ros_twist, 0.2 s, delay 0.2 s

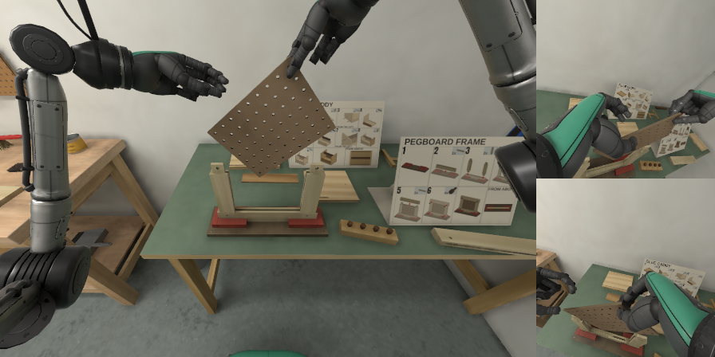R 500 -44 480, 2 50 -87, 100 -7 -1, 0, tips 15 34 123, 23 46 124, 6 48 124, -10 43 56, -22 42 51. L 491 97 451, -1 -91 -43, -100 1 0, 36, tips 15 -21 124, 24 -72 125, 6 -72 125, -10 -40 66, -21 -39 59. Base. Head 0 39. Camera 103 -1 557, 75 0 -66, 0 -100 0

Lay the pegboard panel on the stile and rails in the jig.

right_twist: {linear: {x: 0.000, y: 0.000, z: 0.000}, angular: {x: 0.00, y: 0.00, z: 0.00}}
right_gripper: {position: 0.000}
right_thumb: {thumb_x: 0.000, thumb_y: 0.000, thumb_z: 0.000}
right_index: {index_x: 0.000, index_y: 0.000, index_z: 0.000}
right_middle: {middle_x: 0.000, middle_y: 0.000, middle_z: 0.000}
right_ring: {ring_x: 0.000, ring_y: 0.000, ring_z: 0.000}
right_little: {little_x: 0.000, little_y: 0.000, little_z: 0.000}
left_twist: {linear: {x: 0.002, y: 0.000, z: -0.001}, angular: {x: 0.00, y: 0.00, z: 0.00}}
left_gripper: {position: 0.036}
left_thumb: {thumb_x: 0.000, thumb_y: 0.000, thumb_z: 0.000}
left_index: {index_x: 0.000, index_y: 0.000, index_z: 0.000}
left_middle: {middle_x: 0.000, middle_y: 0.000, middle_z: 0.000}
left_ring: {ring_x: 0.000, ring_y: 0.000, ring_z: 0.000}
left_little: {little_x: 0.000, little_y: 0.000, little_z: 0.000}
cmd_vel: {linear: {x: 0.000, y: 0.000}, angular: {z: 0.00}}
head: {pan: 0.00, tilt: 0.00}
